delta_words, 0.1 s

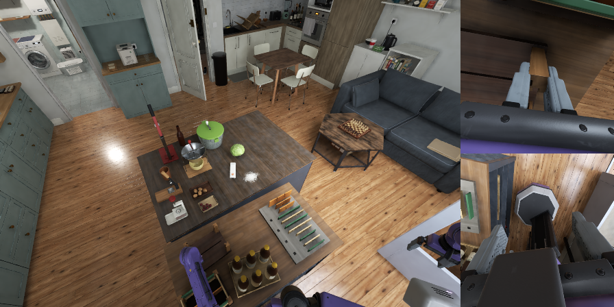R 784 903 237, 0 100 0, 77 0 -64, 94. L -231 1206 270, -1 100 0, -83 0 -55, 23. Base. Camera 1315, -3 73 68, 100 3 0

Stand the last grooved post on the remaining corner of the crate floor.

R left 1 away 1 tipaway 0 L left 1 down 3 away 1 tipaway 0 open 13 B500500500
